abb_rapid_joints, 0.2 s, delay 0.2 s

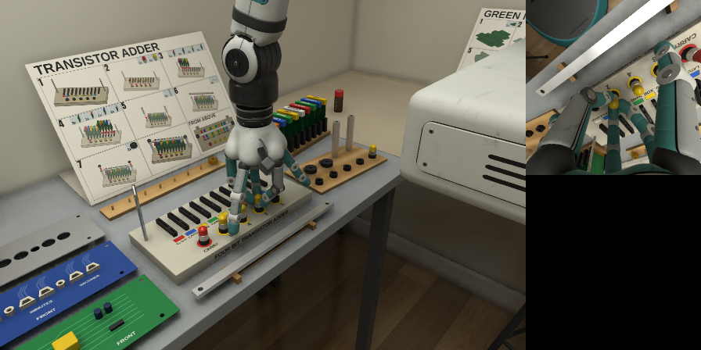R joints -14 43 120 0 16 10, 472 100 51, 0 0 -100, 100 6 0, 9, tips 0 -11 146, 90 -29 145, 8 11 145, -7 10 146, -97 -31 142. Torso joints 783. Base. Camera 29 491 441, 64 -58 -50, -69 -72 -4
MoveAbsJ [-13.6,43.3,120.2,0.3,16.3,10.0], vmax, fine, tool0;
g_MoveTo 8.6;
Set_thumb [0.0,-11.4,145.7];
Set_index [90.0,-29.0,145.1];
Set_middle [7.7,10.5,145.4];
Set_ring [-7.2,10.2,145.8];
Set_little [-97.0,-31.3,142.0];
Set_torso [782.9];
Set_base [0.0,0.0,0.0];

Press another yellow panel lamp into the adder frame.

MoveAbsJ [-13.5,45.2,119.4,0.4,15.4,9.9], vmax, fine, tool0;
g_MoveTo 0.0;
Set_thumb [0.0,7.6,133.7];
Set_index [89.5,-28.9,145.2];
Set_middle [-1.9,-3.4,134.9];
Set_ring [2.8,-5.8,134.9];
Set_little [-100.5,-32.3,139.7];
Set_torso [782.0];
Set_base [-0.1,0.1,0.0];
